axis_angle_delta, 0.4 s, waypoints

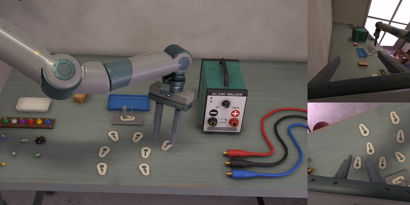R 494 -727 53, -19 -4 -98, -22 98 0, 46. L 508 -62 313, 32 -87 -37, -83 -45 34, 128. Camera -372 -1409 964, 62 53 -58, 66 -75 3

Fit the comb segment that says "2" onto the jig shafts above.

right position: 0.0 0.0 -0.2; rotation: 0.90 0.42 -0.10 0.1; gripper: 4.3
left position: 0.0 0.0 0.0; rotation: -0.74 -0.68 -0.04 0.1
